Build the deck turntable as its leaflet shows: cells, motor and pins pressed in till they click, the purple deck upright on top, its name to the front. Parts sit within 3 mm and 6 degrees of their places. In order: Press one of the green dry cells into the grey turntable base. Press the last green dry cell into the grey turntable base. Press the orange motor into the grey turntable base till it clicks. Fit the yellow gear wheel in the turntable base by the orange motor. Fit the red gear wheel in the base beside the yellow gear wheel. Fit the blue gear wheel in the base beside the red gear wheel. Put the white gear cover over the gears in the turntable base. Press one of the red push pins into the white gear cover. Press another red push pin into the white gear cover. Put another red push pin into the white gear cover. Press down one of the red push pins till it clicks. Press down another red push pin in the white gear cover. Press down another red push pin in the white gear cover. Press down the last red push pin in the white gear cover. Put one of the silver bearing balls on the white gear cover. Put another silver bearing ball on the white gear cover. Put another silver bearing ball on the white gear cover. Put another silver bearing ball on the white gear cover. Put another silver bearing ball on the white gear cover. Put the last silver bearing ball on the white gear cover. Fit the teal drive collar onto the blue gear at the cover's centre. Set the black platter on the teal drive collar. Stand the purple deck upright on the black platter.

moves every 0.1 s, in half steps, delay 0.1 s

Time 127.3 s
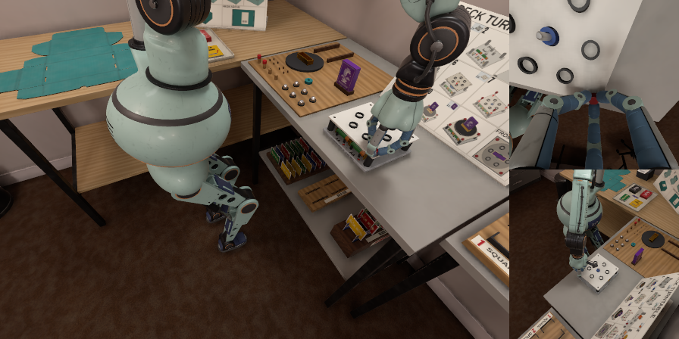C550 R570601351498600499523500403009t500487646i510507645m489506646e520475384

Rt500514493i484490490m518490489
Rt500505498i494496497m506496497
Rt500499500i501500500m499500500
Rt500497500i502501500m497501500
Rt500495500i504502500m496502500
R500502500t500486500i512507500m488507500
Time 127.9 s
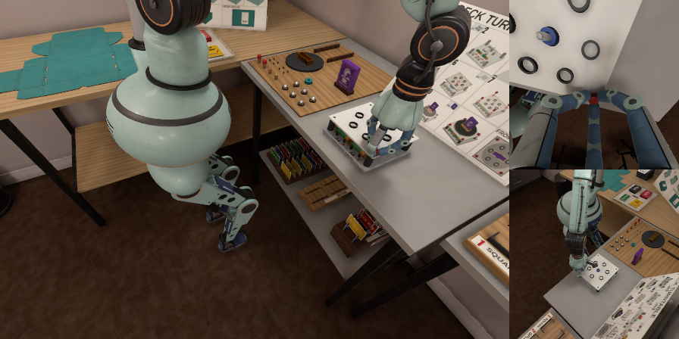C550 R570601351499600499523500403013t500485646i512507646m487507646e520475384

Rt500484500i514508500m486508500
Rt500486500i514507500m492505500
Rt500491501i509505501
Ri501500501m501500501
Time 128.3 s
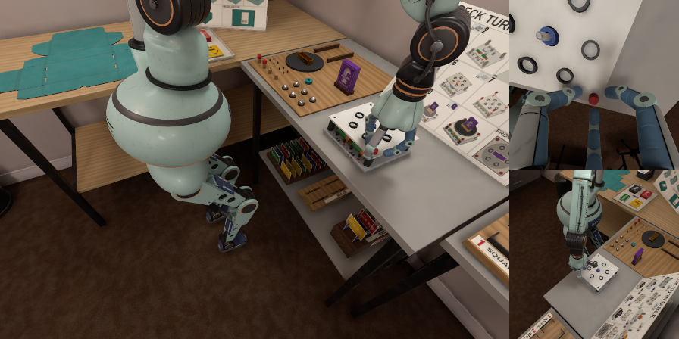C550 R570601351498600499523500403042t500470645i525515646m475514646e520475384

Ri497498501
Rt500499501i496498500
Rt500500501
Rt500501501
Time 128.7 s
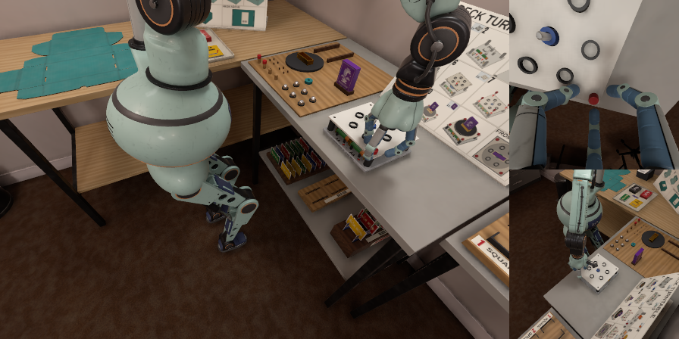C550 R570601351498600500523500403044t500467646i525514647m476514647e520475384

Rt500502501
Rt500503501
hold
Rt500504500
R500500498
R500484500t500503499
R496466509500498500500t500502499
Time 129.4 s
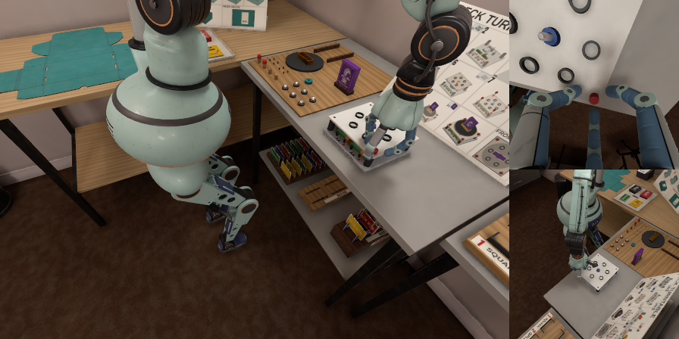C550 R570600351498600500523500403041t500471647i524514646m476514647e520475384

R481462539500492500500
R465470570500486500500
R457480588500484500500
R453488594500484500500
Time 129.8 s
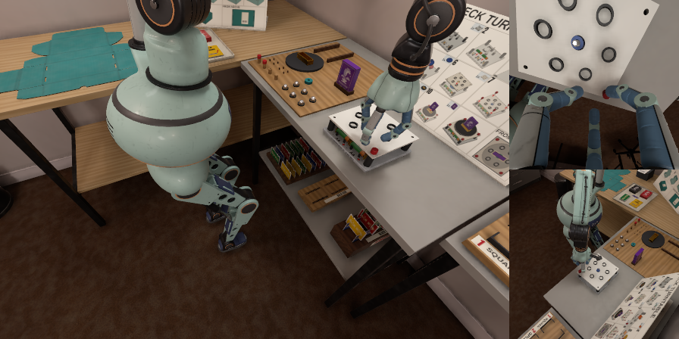C550 R566593360499600499528500404040t500473646i524514646m476514647e514468390

R450496597500482500500
R450500599502482500500
R452502598502482500500
R452502598502482500500
